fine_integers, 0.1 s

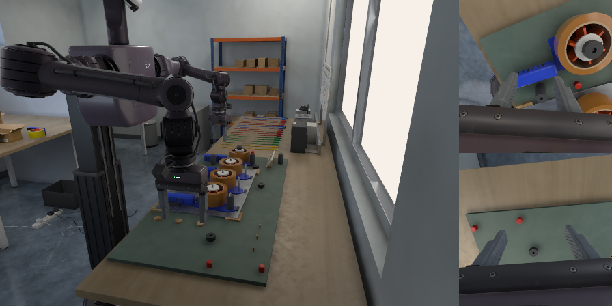R 441 -423 179, 0 0 -100, -100 0 0, 84. L 305 399 131, 0 0 -100, 90 -43 0, 52. Base. Camera 698 -1017 551, -22 92 -32, 97 23 -1
44062,-42272,17873,22205,-22198,13,8441,30539,39868,13079,-26529,-16810,35,5169,0,0,0

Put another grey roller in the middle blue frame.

44062,-42287,17869,22211,-22207,0,8441,29994,36494,12221,-26535,-16824,25,4169,-4,6,5
